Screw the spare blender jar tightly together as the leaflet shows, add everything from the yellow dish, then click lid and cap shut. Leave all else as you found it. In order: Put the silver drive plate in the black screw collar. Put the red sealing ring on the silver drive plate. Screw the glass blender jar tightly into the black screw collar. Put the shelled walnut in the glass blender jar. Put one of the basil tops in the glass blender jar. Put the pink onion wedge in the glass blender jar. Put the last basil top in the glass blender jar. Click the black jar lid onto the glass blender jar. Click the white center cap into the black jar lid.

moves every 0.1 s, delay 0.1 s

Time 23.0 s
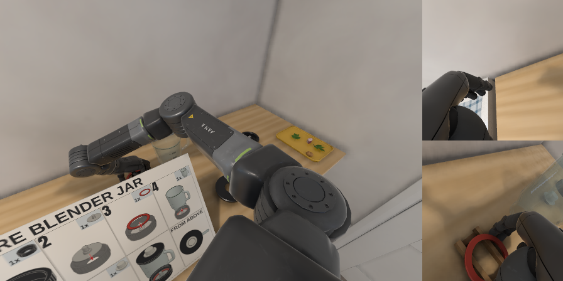C541 R428631351500600500560500580076t515501625i524593626m506593626r490540566l478539560e484556345 L374574296500600500581500441096t515512623i521394624m504394625r487393622l472396602e386543205 E446541

Rt500511500i499496500m500495499r500500497l501500497
Rt501516500i500491500m500492499
Rt500512500i500494500m500493500r500500497l501501497
R501497499t500513500i500494500m500492500r500500497
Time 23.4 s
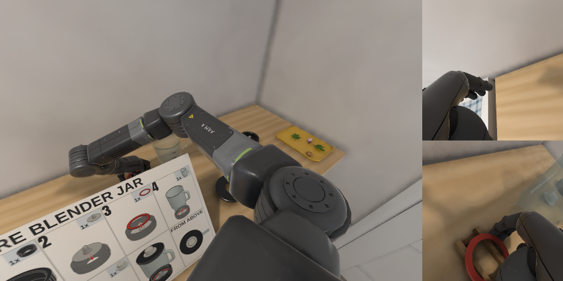C541 R428631351500600500560500580072t515505625i524591626m506592625r490540563l479540556e484556345 L374574296500600500581500441096t515512623i521394624m504394625r487393622l472396602e386543205 E446541

R501491499r500500497l500500498
R501481500r500500497l500500498
R501469500500499500500t501514500l500500498
R501458499500498500500r500501497l500501498
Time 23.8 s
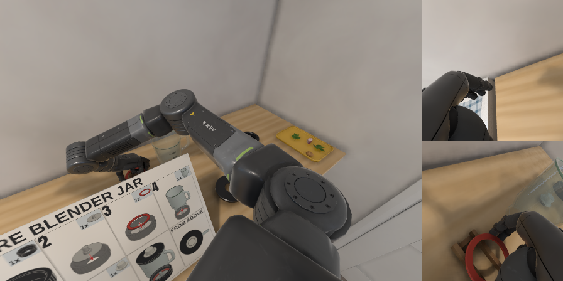C541 R428624351500600500560500580072t515505625i524591626m506591625r490540559l479540554e486552346 L374574296500600500581500441096t515512623i521394624m504394625r487393622l472396602e386543205 E446541

R502446500500496500500e506462501
R505438502500494500500e510446499
R514435506500492500500r499501499l500501498e521445502
R526440510500491499500e534457508
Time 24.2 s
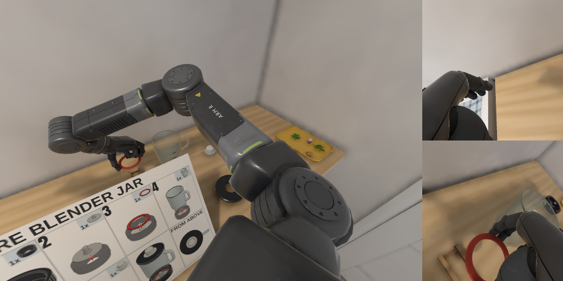C541 R430601352499600500553500585072t515505625i524591626m506591625r490541557l478541552e491534347 L374574296500600500581500441096t515512623i521394624m504394625r487393622l472396602e386543205 E446541

R540452517500491499500e548471515
R550465523500492500500r500502499e558482518
R558481527500492500500e566494519
R560491528500491500500e569502516
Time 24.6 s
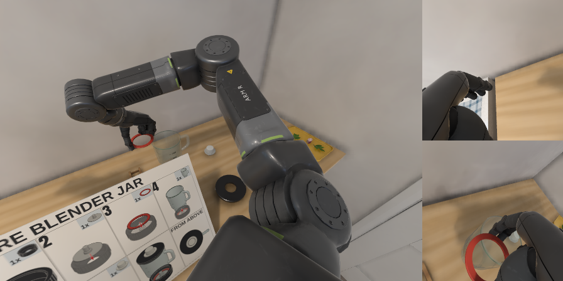C541 R449586361499600500542500591072t515505625i524591626m506591625r490543556l478542551e514525354 L374574296500600500581500441096t515512623i521394624m504394625r487393622l472396602e386543205 E446541

R562497528500491499500e572509512
R562498528500491499500e573516507
R561499527500492499500e573521501
R561499527500492500500e573530495
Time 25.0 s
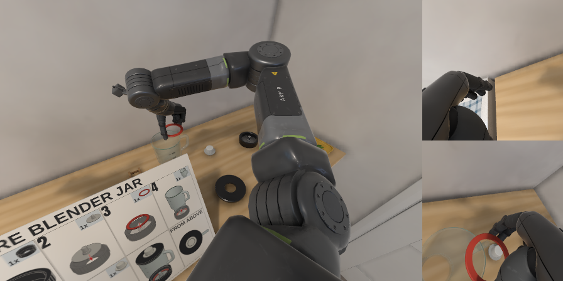C541 R474586373500600500530500595072t515505625i524591626m506591625r490543556l478542551e545531357 L374574297500600500581500441096t515512623i521394624m504394625r487393622l472396602e386544205 E446541

R560499527500491500500
R561498528501491499500
R561499527501492499500
R561501527500492499500
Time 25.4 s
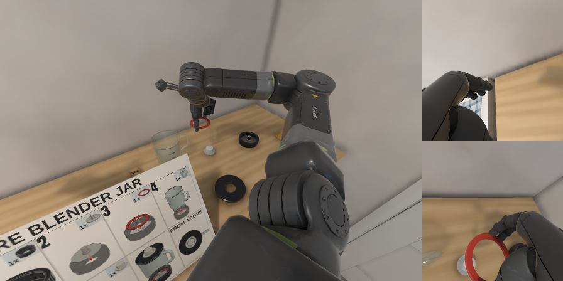C541 R498586384500600500518500598072t515505625i524591626m506591625r490543556l478542551e572547350 L374574297500600500581500441096t515512623i521394624m504394625r487393622l472396602e385544205 E446541

R560505527500491500500
R560510526501491500500
R559517526501491499500e533542464
R556524525501491499500e526537465
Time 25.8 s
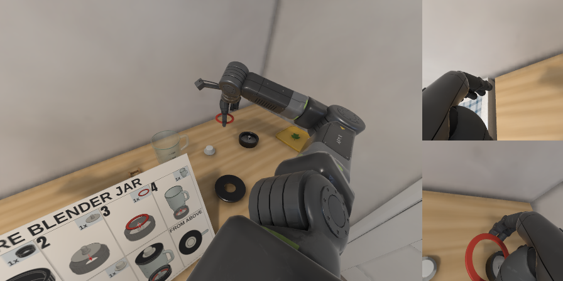C541 R523590396500600500506500600072t515505625i524591626m506591625r490543556l478542551e589565336 L373574297500600500581500441096t515512623i521394624m504394625r487393622l472396602e385544205 E446541

R552532524500491500500e521531467
R549537522500492500500e517524470
R542537518501492499500e512519475
R534535515501492499500
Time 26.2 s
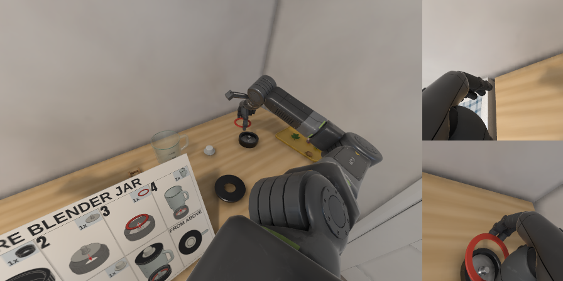C541 R543605405500600499493501600072t515505625i524591626m506591625r490543556l478542551e596576324 L373574296500600500581500441096t515512623i521394624m504394625r487393622l472396602e385544205 E446541

R526528512501493500500
R519521509501495500500
R509511504
hold
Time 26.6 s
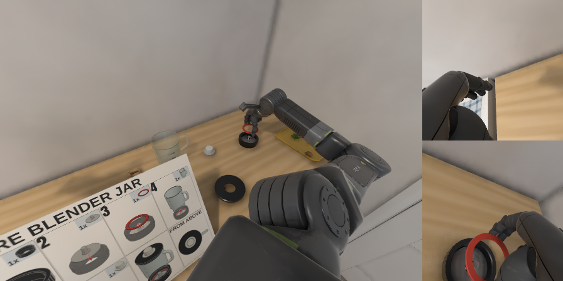C541 R552614409500600500486500599072t515505625i524591626m506591625r490543556l478542551e598578320 L373574296500600500581500441096t515512623i521394624m504394625r487393622l472396602e385544204 E446541

hold
Ri499494501
R500498499
hold
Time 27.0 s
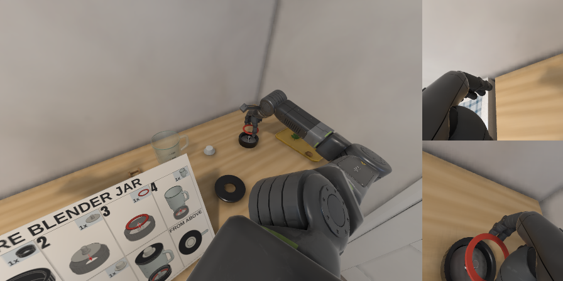C541 R552614410500600500486500599072t515505625i524591626m506591625r490543556l478542551e598578320 L373574296500600500581500441096t515512623i521394624m504394625r487393622l472396602e385544205 E446541

Lt500501500i500498500
Lt500507497i500492496m500495498r500498499
Lt498514492i500486492m500487492r500491495l500495497
Lt500519488i500481487m500484489r500488492l499491494
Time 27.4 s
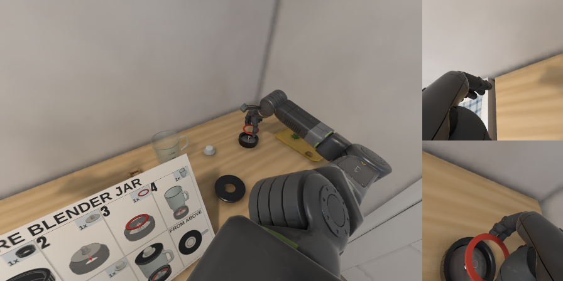C541 R552614409500600500486500599072t515505625i523591626m506591625r490543556l478542551e598578320 L373574296500600500581500441096t515519620i521389622m504388622r487390620l472394602e385544205 E446541

Lt500517488i500482486m500485489r500481486l498484486
Lt501510490i500489490l498484485
Li500494494m500492494r500490492
Lt500501498
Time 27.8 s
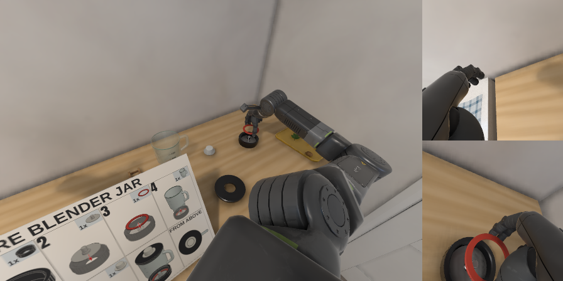C541 R552614409500600500486500599072t515505625i523591626m506591625r490543556l478542551e598578320 L373574296500600500581500441096t515536607i521371608m504372611r487371606l470378587e385544205 E446541

Ll499497497
R499504499 Lt500496505i500506505m500506505r500505504l502505505
R498512499499500501500 Li500506505m500506505l501504505
R499518500499500502500e499506498 Lt500496504i500506504m500506504r500505504
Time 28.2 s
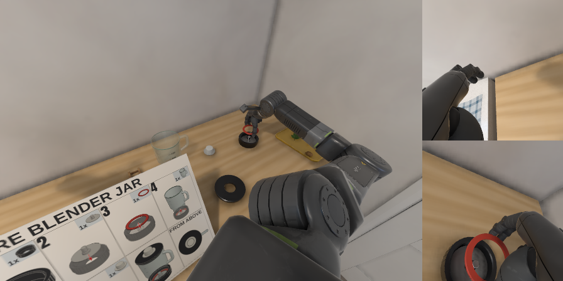C541 R552617409500600500486500599072t515505625i523591626m506591625r490543556l478542551e598579320 L373574297500600500581500441096t515533610i521375611m504374613r487374608l471380589e385544205 E446541

R499519500e498508498 Lt500496503i500504503m500504503r500504504l501502502
R499516499 Ll501502502
R499511499 Li500499499m500501500
R500506499 Lt500495503i500503502m500503501r500501500
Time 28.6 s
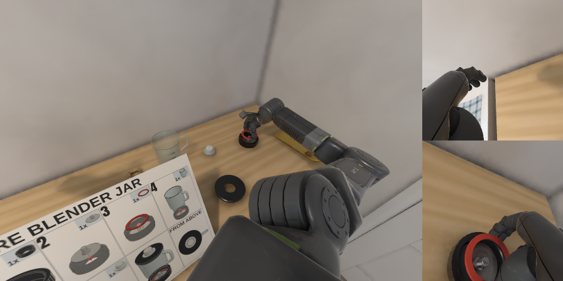C541 R551624410498600499486501599072t515505625i523591626m506591625r490543556l478542551e597581319 L373574296500600500581500441096t515529613i521378614m504378615r487377612l471382591e385544205 E446541

R500502499 Lt500500499i500500501m501500500
Lt500497501i500502501m500501501
R499499499 Lt500501500i500499500m500499500
Lt500501500
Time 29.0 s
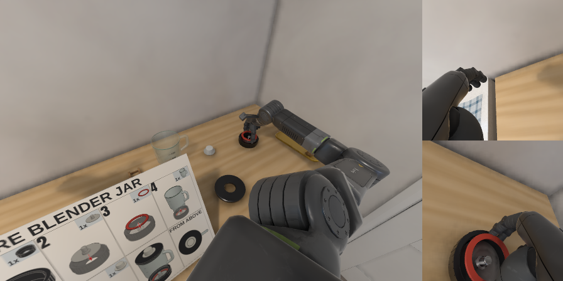C541 R552625410498600499486500599072t515505625i523591626m506591625r490543556l478542551e597581319 L373574296500600500581500441096t515526615i521379615m504379616r487378612l471382591e385544205 E446541

hold
Lt500501499
R498498499 L500499498
hold
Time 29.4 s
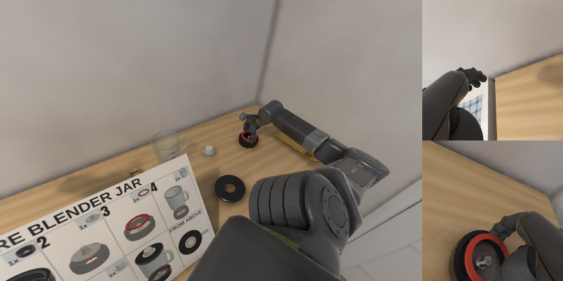C541 R551625410498600499486500599072t515505625i523591626m506591625r490543556l478542551e597581319 L373574296500600500581500441096t515528614i521378615m504378616r487378612l471382591e385544204 E446541

hold
hold
Rt500507500i499497500m500496500
Rt501500500i500499500m500499500
Rt500499500i500501500m500501500
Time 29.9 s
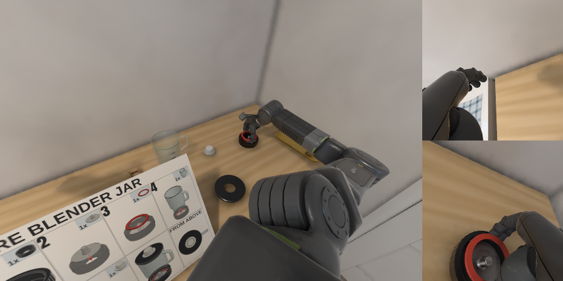C541 R551625410498600499486500599072t515504625i523591626m506592625r490543556l478542551e597581319 L373574296500600500581500441096t515528614i521378615m504378616r487378612l471382591e385544204 E446541

Rt500499500i500502500m500502500
Rt500499500i500503500m500503500
Rt500498500i500503500m500503500
Rt500495500i500504500m500505500r500498504l500499503
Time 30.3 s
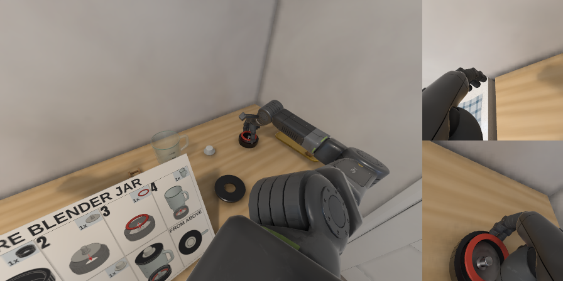C541 R551625410498600499486500599077t516502625i523594626m506594625r490543556l478542551e597581319 L373574296500600500581500441096t515528614i521378615m504378616r487378612l471382591e385544204 E446541

Rt500495500r500499503
Rt500496500m500502500r500498507l501498506
Rr500500504l500499503
R499493498500499500500i500501500r500500504
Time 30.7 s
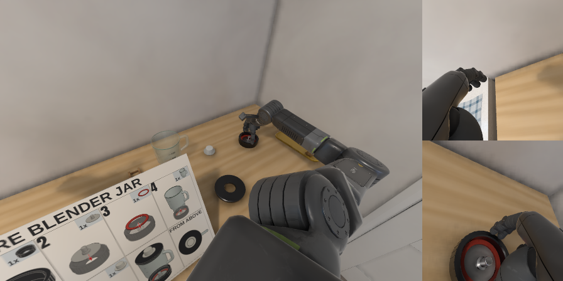C541 R551625410498600499486500599087t515496625i523598626m506598625r490541562l478540556e597581319 L373574296500600500581500441096t515528614i521378615m504378616r487378612l471382591e385544204 E446541

R498484497500498500500r500500502l500500502
R494476491500493500500r500500502
R487473480501484500500e504500493
R479476466501475500500r500499501l501500501e506504486
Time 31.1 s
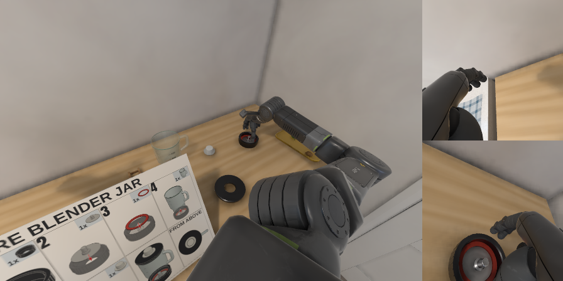C541 R550618407498600499479500598088t515496625i523599626m506598625r490541565l478540558e599580318 L373574296500600500581500441096t515528614i521378615m504378616r487378612l471382591e385544204 E446541

R473481456500468500500r500499501l501500501e507505484
R470486451500465499500r500499501e507503485
R468488449500464499500l500499501e505502488
R469489452500464500500e503501492
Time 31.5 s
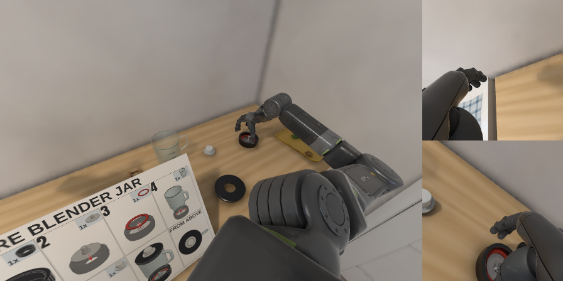C541 R539611390500600500439500579088t515496625i523599626m506598625r490540566l479540559e601581312 L373574296500600500581500441096t515528614i521378615m504378616r487378612l471382591e385543205 E446541

R472489457500465500500e501499498
R477490464500469500500e500498502
R482491472499477500500e499498504
R489494483499487500500
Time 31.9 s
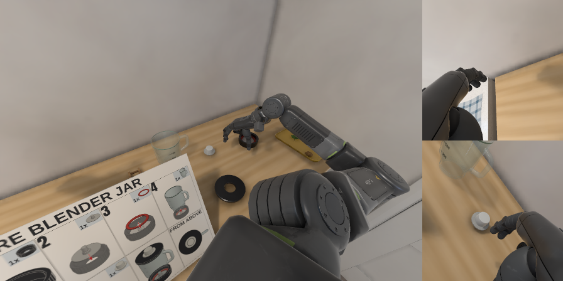C541 R528607374500600501410499544088t515496625i523599626m506598625r490540566l479539560e602581311 L374574296500600500581500441096t515528614i521378615m504378616r487378612l471382591e385544205 E446541

R494497492499494500500
hold
R500499499
hold
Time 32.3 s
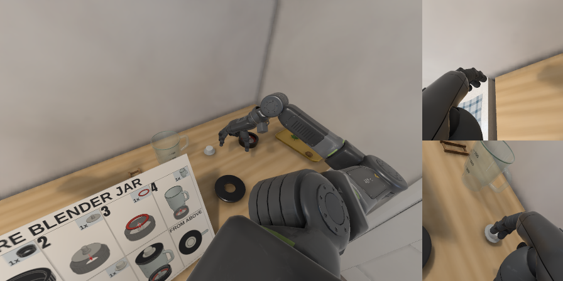C541 R526606370500600500407500536088t515496625i523599626m506598625r490540566l479539560e601581312 L374574296500600500581500441096t515528614i521378615m504378616r487378612l471382591e385544205 E446541

L499499499 B500498497
B500493489
B500485476
B500476463
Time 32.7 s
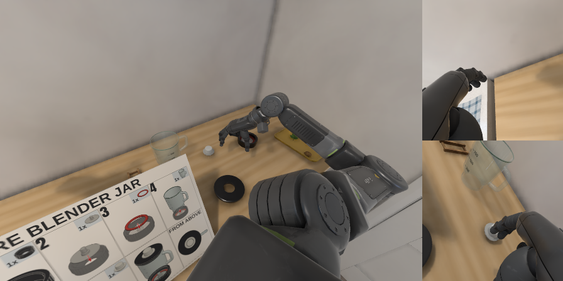C541 R527606371500600500407500536088t515496625i523599626m506598625r490540566l479539560e604581313 L374574297500600500581500441096t515528614i521378615m504378616r487378612l471382591e386544208 E446541

B499468451
B499462441
B498457433
B498453426
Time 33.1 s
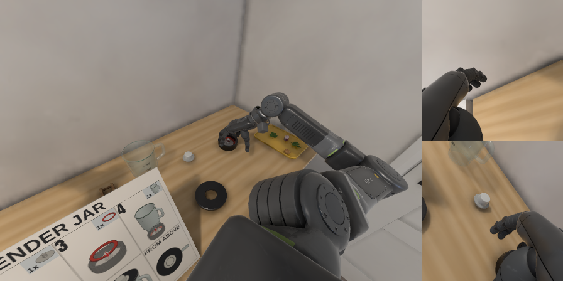C541 R527606371500600500407500536088t515496625i523599626m506598625r490540566l479539560e605581311 L374574297500600500581500441096t515528614i521378615m504378616r487378612l471382591e386544210 E446541

B497450421
B497449419
B497449420
B497450422
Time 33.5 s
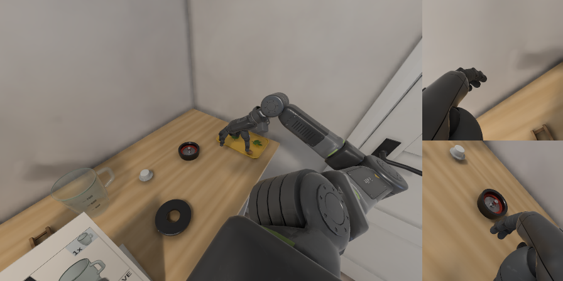C541 R527606370500600500407500536088t515496625i523599626m506598625r490540566l479539560e606581311 L374574296500600500581500441096t515528614i521378615m504378616r487378612l471382591e386544210 E446541

B497452426
B498457433
B499463441
B499469451
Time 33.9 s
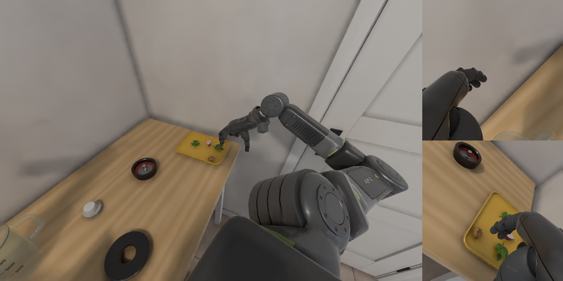C541 R526606370500600500407500536088t515496625i523599626m506598625r490540566l479539560e604581310 L373574296500600500581500441096t515528614i521378615m504378616r487378612l471382591e385544207 E446541

B500476463
B500484475
B500493488
hold
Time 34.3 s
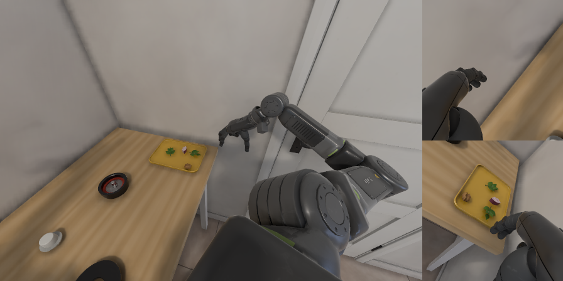C541 R526606370500600500407500536088t515496625i523599626m506598625r490540566l479539560e601581311 L373574296500600499581500441096t515528614i521378615m504378616r487378612l471382591e384544203 E446541

hold
hold
hold
hold
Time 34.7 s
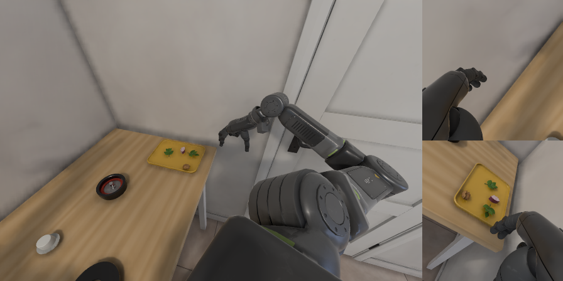C541 R527606370500600500407500536088t515496625i523599626m506598625r490540566l479539560e602581312 L373574296500600500581500441096t515528614i521378615m504378616r487378612l471382591e386544205 E446541

hold
hold
hold
hold
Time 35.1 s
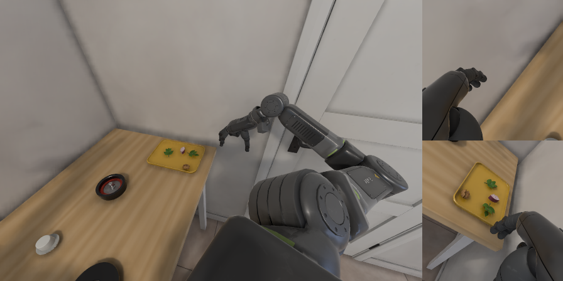C541 R527606370500600500407500536088t515496625i523599626m506598625r490540566l479539560e601581312 L373574296500600500581500441096t515528614i521378615m504378616r487378612l471382591e385544204 E446541

hold
E505501
E525505
E557511
